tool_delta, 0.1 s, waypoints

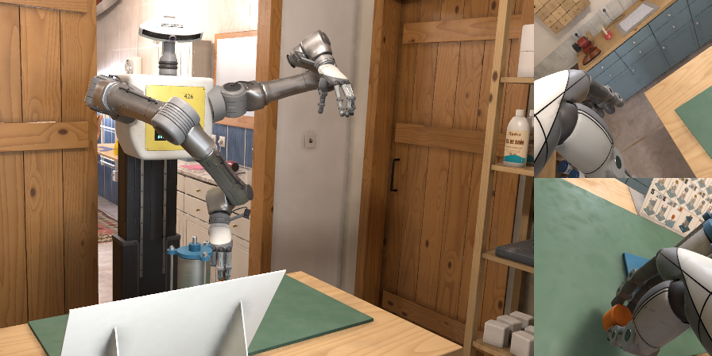R -105 560 1623, 0 100 0, 8 0 -100, 19, tips 16 32 134, 26 69 135, 6 66 135, -11 46 60. L 203 73 1780, 0 100 0, -56 0 83, 104, tips 9 10 133, 25 -112 135, 7 -113 135, -11 -113 131. Base. Camera 626, 1 16 99, 100 -4 0

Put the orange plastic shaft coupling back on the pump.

R500500425500500500485t501528490i497484495m500486494r500499501 L500500500500500500500 B500500500
